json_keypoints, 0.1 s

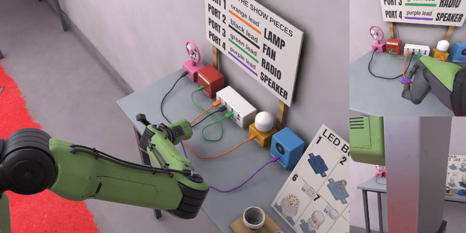R 403 -529 44, 50 4 -86, 15 -99 4, 5, tips 18 32 106, 18 60 108, 7 45 64, -10 43 56. Base. Camera -486 -325 1127, 66 -16 -74, -32 -94 -8
{"arm": {"points": [342.3, -534.1, 147.9, 400.8, -516.9, 43.7, 404.5, -541.7, 44.7], "thumb": [18.4, 32.5, 106.1], "index": [18.2, 60.3, 108.2], "middle": [6.6, 44.7, 63.7], "ring": [-9.9, 43.3, 55.9]}, "base": [0.0, 0.0, 0.000]}

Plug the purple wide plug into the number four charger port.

{"arm": {"points": [344.2, -535.1, 147.0, 402.6, -520.2, 42.7, 405.6, -540.0, 43.5], "thumb": [18.4, 35.4, 104.2], "index": [19.0, 55.2, 105.9], "middle": [6.6, 44.8, 63.7], "ring": [-9.9, 43.4, 55.9]}, "base": [46.9, -1.1, -0.051]}
